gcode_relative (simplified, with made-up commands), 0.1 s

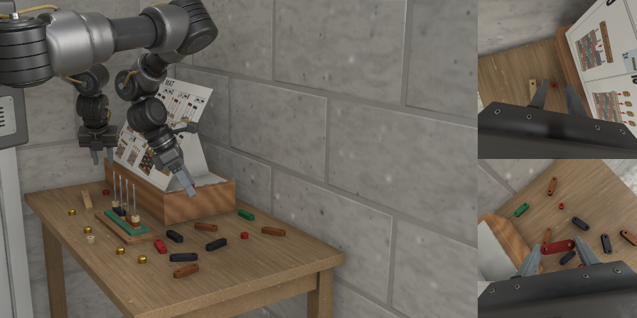R 535 -247 132, 30 -36 -88, -77 -63 0, 64. L 657 178 110, 38 26 -89, 57 -82 0, 34. Camera -582 -1118 589, 81 53 -26, 54 -84 -1

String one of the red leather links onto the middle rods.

T1 G91 G1 X-5.0 Y22.1 Z6.7 A0.0 B-0.5 C3.5 S53.2
T2 G91 G1 X0.1 Y0.1 Z-0.5 A0.2 B0.1 C0.3 S33.8
